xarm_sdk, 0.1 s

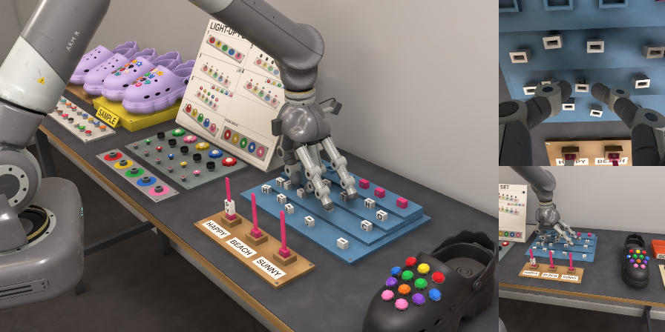R 606 166 45, 0 0 -100, 30 -95 0, 22, tips 0 -24 176, 30 125 157, 0 21 178, -30 124 157. Base. Camera 277 -920 666, 18 87 -45, 97 -23 -7
arm.set_servo_cartesian([606.3, 166.4, 45.0, 180.0, 0.3, 17.7])
arm.set_gripper_position(124)
arm.move_thumb(0.0, -24.2, 175.9)
arm.move_index(30.3, 124.7, 156.6)
arm.move_middle(0.0, 21.3, 178.2)
arm.move_ring(-30.3, 124.5, 157.1)
base.move(0.0, 0.0, 0.0)

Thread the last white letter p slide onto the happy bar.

arm.set_servo_cartesian([606.3, 166.6, 33.9, 180.0, 0.2, 17.7])
arm.move_thumb(0.0, -24.3, 175.9)
arm.move_index(30.3, 124.2, 156.9)
arm.move_middle(0.0, 21.4, 178.1)
arm.move_ring(-30.3, 124.3, 157.4)
